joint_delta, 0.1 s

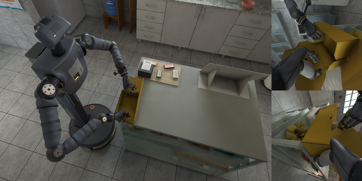R joints 49 55 -85 120 18 -32 -9, 479 -114 891, 67 -5 -75, 7 100 0, 5, tips 14 38 123, 21 57 124, 4 59 125, -12 60 122, -27 60 109. L joints 22 47 -43 131 33 -48 -44, 484 103 988, 79 0 -62, 0 100 0, 28, tips 15 -25 124, 24 -68 125, 6 -68 125, -10 -40 66, -22 -39 60. Torso joints 760. Base. Camera 678 -565 2002, -15 54 -83, 96 27 1

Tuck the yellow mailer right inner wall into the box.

R469491516506458478524495t503516494i499496498m500495498r500498499l500498499 L500499500499499501500501t501500500i500500500m500500500l500500500 B500500500
